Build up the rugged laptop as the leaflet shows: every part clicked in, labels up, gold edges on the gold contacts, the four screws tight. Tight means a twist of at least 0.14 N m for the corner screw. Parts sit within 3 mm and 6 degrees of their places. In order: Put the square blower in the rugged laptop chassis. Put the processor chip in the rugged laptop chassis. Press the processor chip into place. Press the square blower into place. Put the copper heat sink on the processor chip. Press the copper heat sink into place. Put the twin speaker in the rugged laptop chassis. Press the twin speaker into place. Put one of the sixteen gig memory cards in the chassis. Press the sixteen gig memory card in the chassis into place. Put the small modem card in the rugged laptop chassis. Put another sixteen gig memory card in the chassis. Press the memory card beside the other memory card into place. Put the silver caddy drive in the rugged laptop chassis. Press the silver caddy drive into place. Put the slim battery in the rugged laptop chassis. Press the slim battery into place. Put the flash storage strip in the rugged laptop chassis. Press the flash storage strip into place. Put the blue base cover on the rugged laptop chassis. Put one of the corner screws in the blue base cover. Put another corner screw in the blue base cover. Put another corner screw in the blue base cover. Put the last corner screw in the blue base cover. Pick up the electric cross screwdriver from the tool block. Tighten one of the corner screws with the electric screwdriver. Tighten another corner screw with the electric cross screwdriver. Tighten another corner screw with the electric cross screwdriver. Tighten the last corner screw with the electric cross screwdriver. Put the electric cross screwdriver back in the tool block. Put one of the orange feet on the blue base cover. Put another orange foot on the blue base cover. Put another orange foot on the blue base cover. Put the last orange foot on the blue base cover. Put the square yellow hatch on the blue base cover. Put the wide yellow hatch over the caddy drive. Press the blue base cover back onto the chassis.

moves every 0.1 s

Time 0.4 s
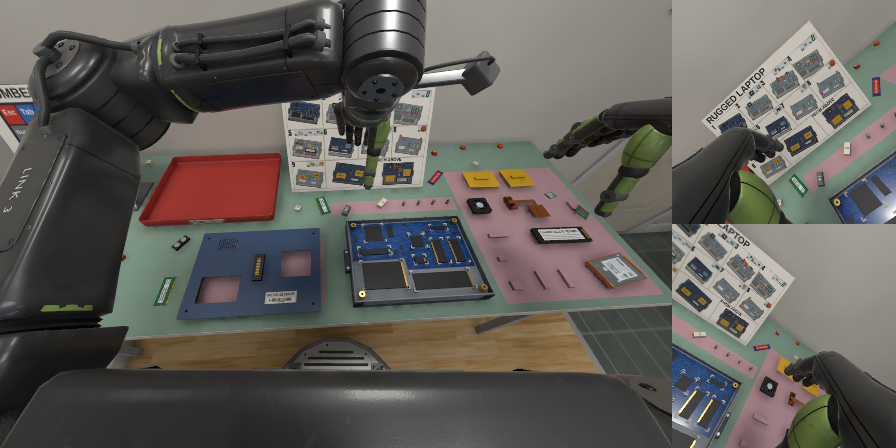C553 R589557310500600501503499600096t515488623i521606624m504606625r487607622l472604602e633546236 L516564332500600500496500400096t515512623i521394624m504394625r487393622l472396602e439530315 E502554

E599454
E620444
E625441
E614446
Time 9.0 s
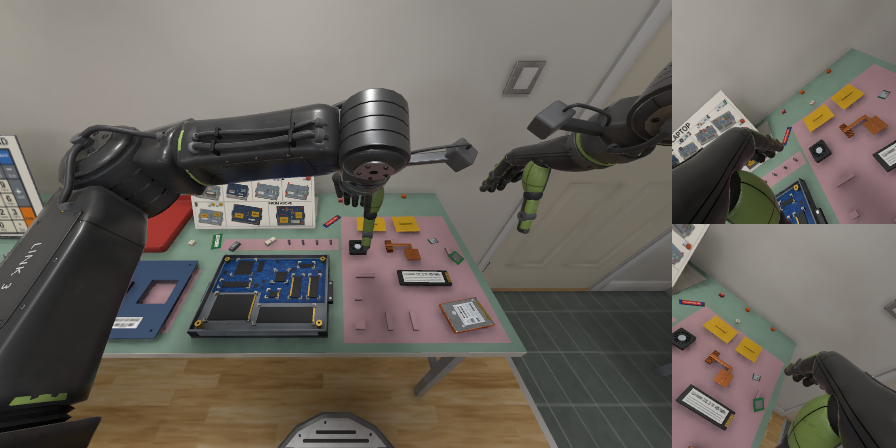C542 R573561332500600500499500600096t515488623i521606624m504606625r487607622l472604602e627542261 L512568329500600500500500400096t515512623i521394624m504394625r487393622l472396602e435533310 E500542

B494466503
B495472502
B496479502
B498486501
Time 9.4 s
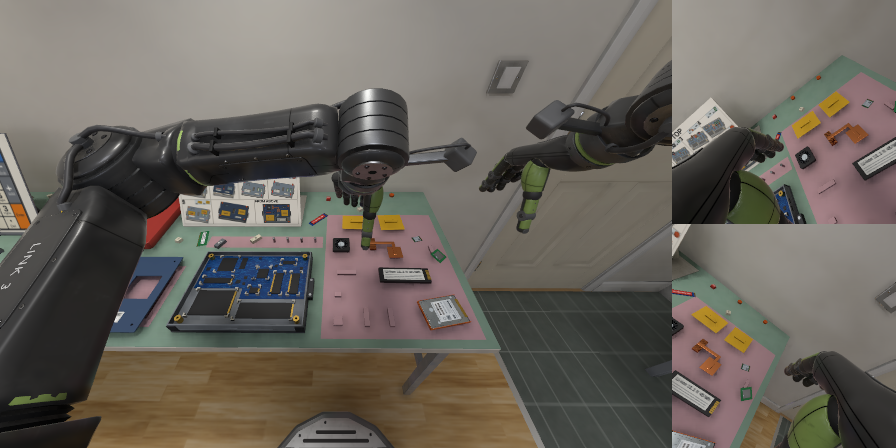C542 R573561332500600500499500600096t515488623i521606624m504606625r487607622l472604602e626542262 L512568329500600500500500400096t515512623i521394624m504394625r487393622l472396602e434534310 E500542

B499492501
hold
hold
hold
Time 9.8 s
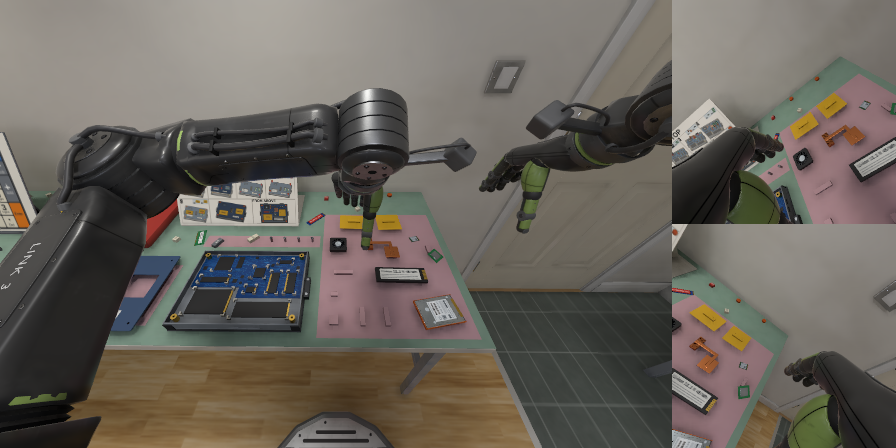C542 R573561332500600500499500600096t515488623i521606624m504606625r487607622l472604602e627542261 L512568329501600500500500400096t515512623i521394624m504394625r487393622l472396602e435534310 E500542

hold
hold
hold
hold
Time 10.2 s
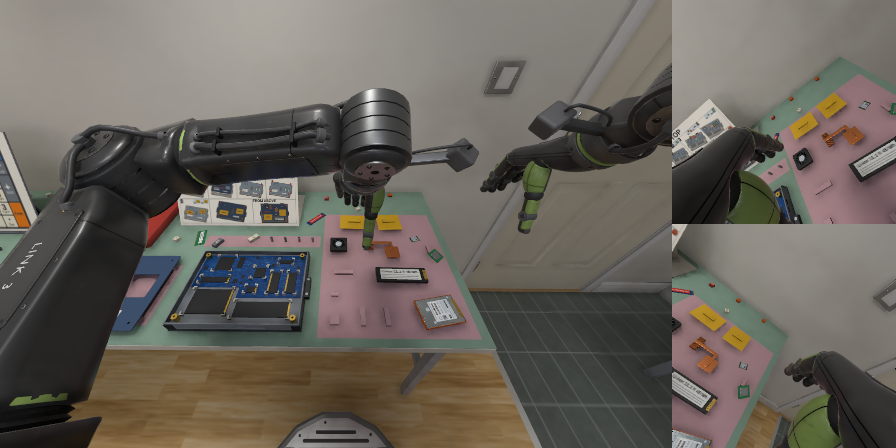C542 R574561332500600500499500600096t515488623i521606624m504606625r487607622l472604602e627543261 L512568329500600500500500400096t515512623i521394624m504394625r487393622l472396602e436533310 E500542

hold
hold
Rt518509502i501507497m500503500r500501500
Rt548539497i502520490m500516497r499508497l499502499
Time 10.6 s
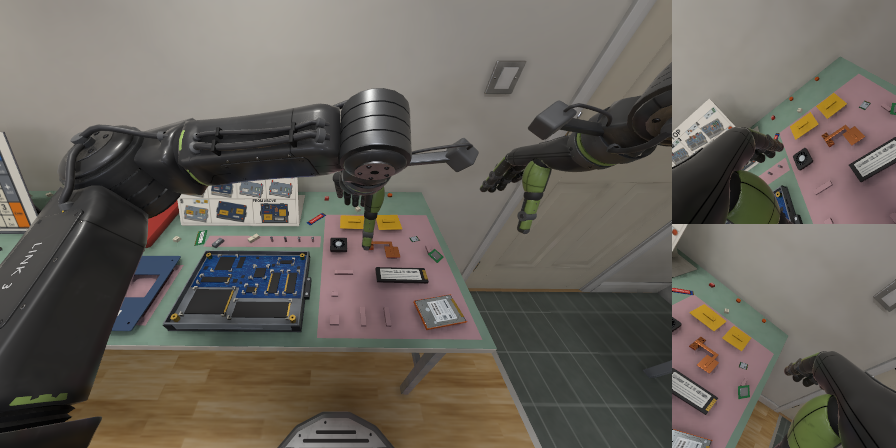C542 R574561332500600500499500600096t519489624i521607624m504607625r487607622l472604602e628543261 L512568329500600500500500400096t515512623i521394624m504394625r487393622l472396602e436533310 E500542

Rt559569479i504529482m500529491r498521491l496506496
Rt536587459i505531476m500537482r497525486l492512490
Rt497578456i504519482m501529481r496526482l491514488
Rt481548471l492513487
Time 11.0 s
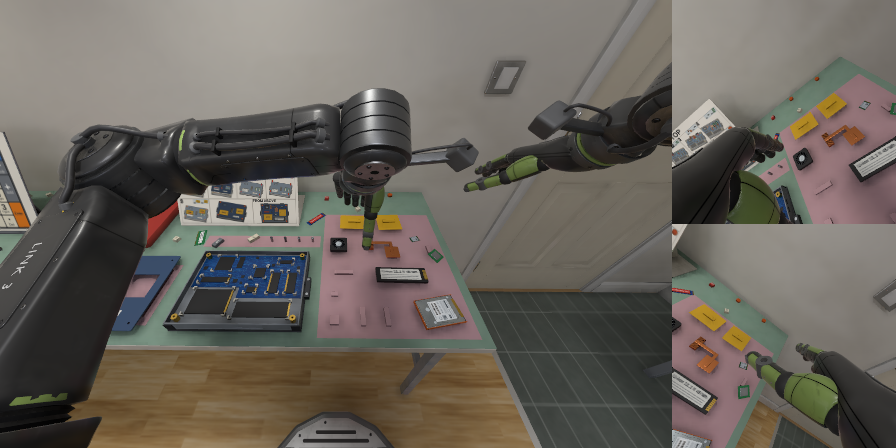C542 R574561332500600500499500600049t576580589i526641601m504647609r484634607l465614595e628543261 L512568329500600500500500400096t515512623i521394624m504394625r487393622l472396602e436533310 E500542

Rt485521486i500501499m500506494r499506495l496505494
Rt492504499i497493507m499494505r500498501l498502497
Rt495488508i491463526m499457522r500478513l500493506
Rt488473513i491431529m500410508r504429513l505460514
